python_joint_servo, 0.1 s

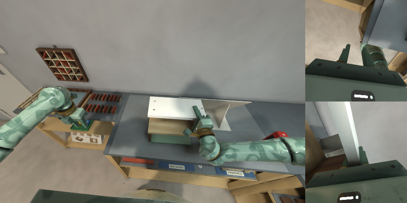R joints 64 46 -115 116 -20 -94 58, 482 -177 302, 99 14 0, 0 -2 100, 18. L joints 18 55 -17 106 102 -125 67, 386 404 237, 1 0 -100, 0 -100 0, 36. Torso joints 495. Base. Head 5 46. Camera 106 7 734, 70 6 -72, 8 -100 0
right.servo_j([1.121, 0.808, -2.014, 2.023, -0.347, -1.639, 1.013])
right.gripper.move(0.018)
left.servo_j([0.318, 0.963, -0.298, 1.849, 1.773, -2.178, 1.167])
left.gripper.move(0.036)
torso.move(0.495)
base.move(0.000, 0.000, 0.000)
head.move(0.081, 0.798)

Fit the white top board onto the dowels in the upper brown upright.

right.servo_j([1.098, 0.793, -2.008, 2.002, -0.362, -1.648, 1.033])
right.gripper.move(0.000)
left.servo_j([0.316, 0.963, -0.297, 1.849, 1.773, -2.177, 1.166])
